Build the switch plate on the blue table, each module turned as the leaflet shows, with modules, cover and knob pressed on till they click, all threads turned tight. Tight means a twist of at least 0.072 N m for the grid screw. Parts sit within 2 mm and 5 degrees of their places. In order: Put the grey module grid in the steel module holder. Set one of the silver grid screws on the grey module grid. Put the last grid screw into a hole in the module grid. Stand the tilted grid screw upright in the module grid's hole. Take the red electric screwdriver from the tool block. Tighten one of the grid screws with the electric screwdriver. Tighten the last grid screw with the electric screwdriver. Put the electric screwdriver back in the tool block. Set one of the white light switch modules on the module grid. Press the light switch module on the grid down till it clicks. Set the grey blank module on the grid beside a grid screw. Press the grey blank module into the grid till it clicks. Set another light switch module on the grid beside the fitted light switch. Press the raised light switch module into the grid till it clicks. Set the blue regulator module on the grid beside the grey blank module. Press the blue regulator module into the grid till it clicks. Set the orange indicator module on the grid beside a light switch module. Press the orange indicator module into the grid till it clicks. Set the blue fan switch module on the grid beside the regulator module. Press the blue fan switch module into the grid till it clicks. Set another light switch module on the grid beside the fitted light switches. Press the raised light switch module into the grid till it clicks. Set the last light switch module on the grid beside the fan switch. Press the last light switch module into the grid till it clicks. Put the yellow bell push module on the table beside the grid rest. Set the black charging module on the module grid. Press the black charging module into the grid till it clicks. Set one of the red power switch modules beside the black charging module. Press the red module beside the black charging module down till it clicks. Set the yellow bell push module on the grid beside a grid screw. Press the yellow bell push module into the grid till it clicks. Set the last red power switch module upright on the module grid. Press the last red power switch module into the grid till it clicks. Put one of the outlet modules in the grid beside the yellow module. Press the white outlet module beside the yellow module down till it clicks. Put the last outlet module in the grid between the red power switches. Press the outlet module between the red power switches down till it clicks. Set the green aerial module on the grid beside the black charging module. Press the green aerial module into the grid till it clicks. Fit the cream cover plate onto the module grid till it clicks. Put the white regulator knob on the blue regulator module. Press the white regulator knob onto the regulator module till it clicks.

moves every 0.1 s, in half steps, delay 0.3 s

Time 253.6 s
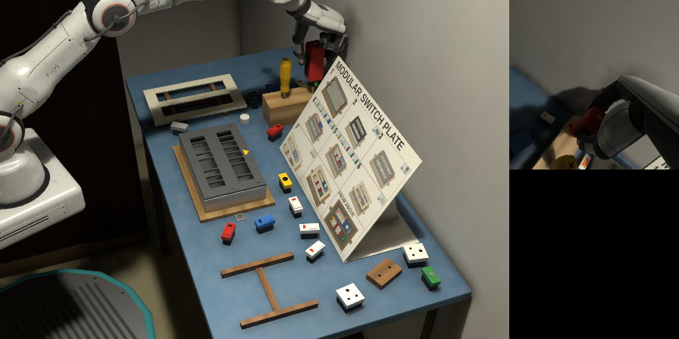C542 R544742632498600502590501545063t525524677i533609678m508608677r485559585l469557577e425668565

R498442499r500501505
R498466499
hold
hold
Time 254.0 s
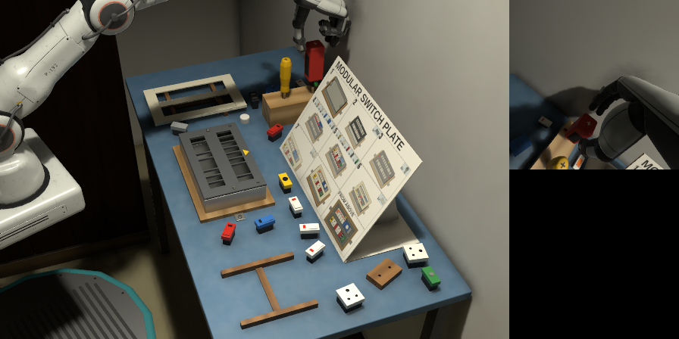C542 R543729632498600502590501545066t522523677i534610678m509610678r486557592l470555584e424668565

hold
Rm499500500
R494498495
R483498493
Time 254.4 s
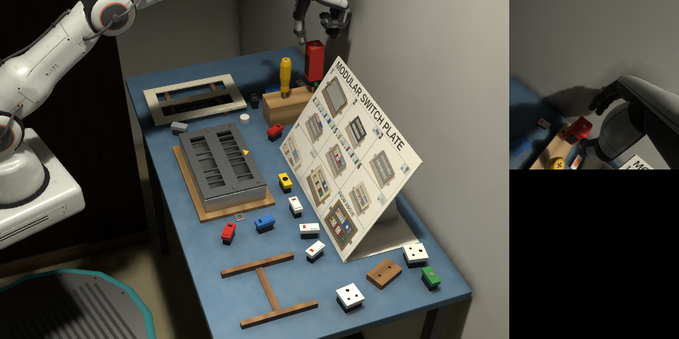C542 R543726632498600502590501545066t522523677i534610678m509610678r486557594l470555585e425668565

R467496488
R449496485
R449496482
R461498486
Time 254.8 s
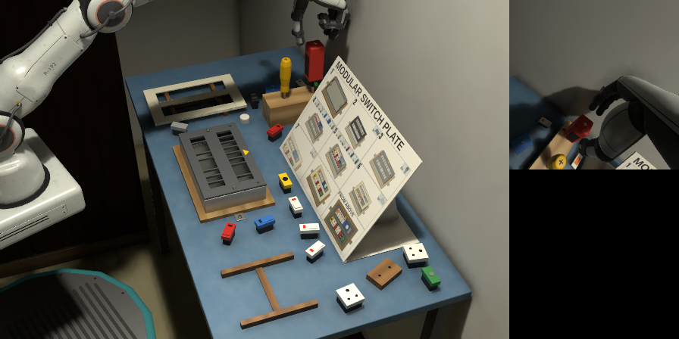C542 R540727631498600502589501545066t522523677i534610678m508610678r486557594l470555585e421663564

R479500492
R490500497
hold
hold
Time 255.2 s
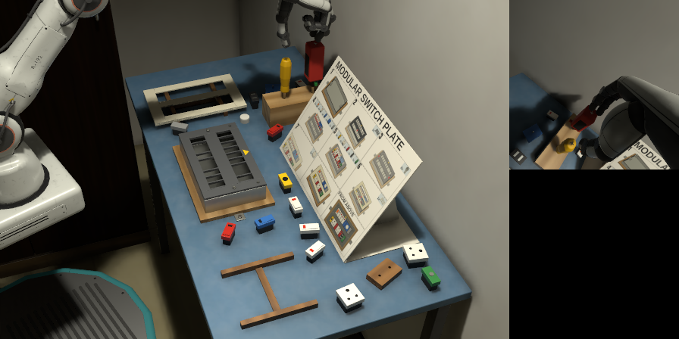C542 R532726629499600502590500545066t522523677i534610678m508610678r486557594l470555585e413654560

hold
Rt500499500i500502500m500499499
Rt500491502i498511502m499485493
Rt499477502i493525502m499464471
Rt500471500i491527499m500455444
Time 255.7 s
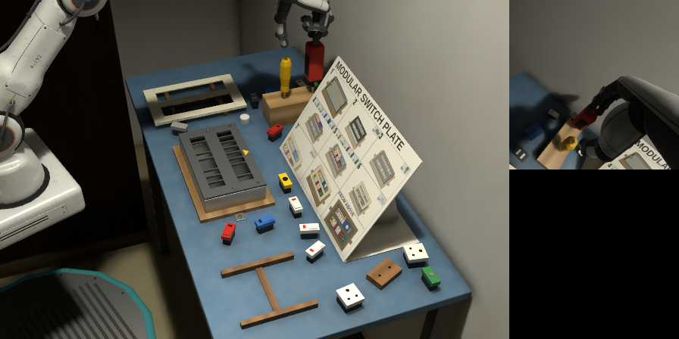C542 R531726629498600502589501545066t522523677i534610678m508610678r486557594l470555585e413654560

Rt500472497i492524496m501471445
Ri495515496m501491462
Ri497508498m501499484
Rm500498491
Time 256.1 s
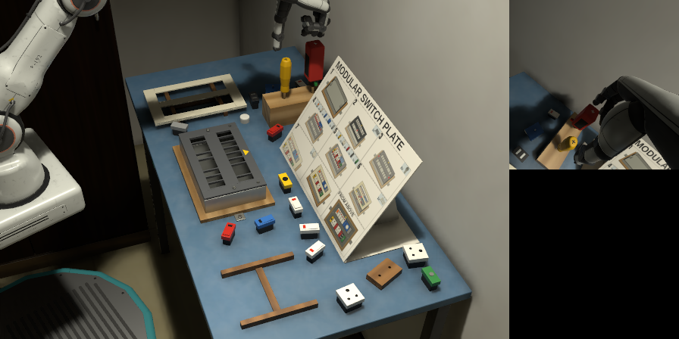C542 R531726629498600502590501545088t521493677i525640679m508564624r486557594l470555585e413654560

Ri499500500
R498494499t500509501i499495501
R498486499t500515501i499490502
R500480500t500514501i500489502
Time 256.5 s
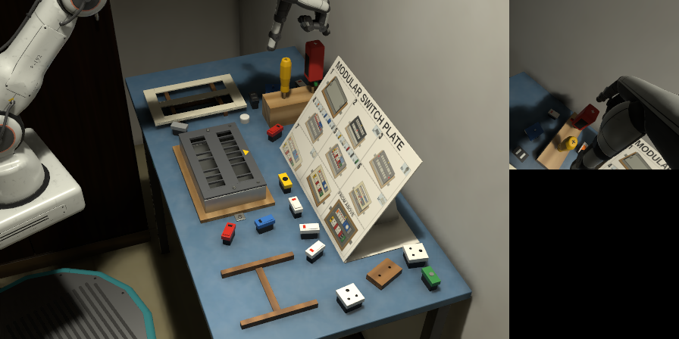C542 R531726629498600502589501545099t521485675i522648676m508562606r486557594l470555585e413654560

R500478500t500511500i500488500
R499480504498500499500t500512500i500489500
R499484512497502498500t500512500i500490500
R500488520497502498500t500512500i500489500
